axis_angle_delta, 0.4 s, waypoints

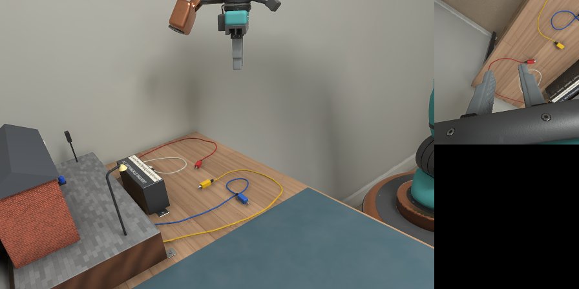R 647 255 249, 10 1 -99, -11 99 0, 32. Base. Camera 477 1042 403, 28 -87 -41, -96 -24 -14

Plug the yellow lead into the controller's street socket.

position: 3.9 4.6 -5.0; rotation: 0.20 -0.67 0.71 31.3; gripper: 2.2
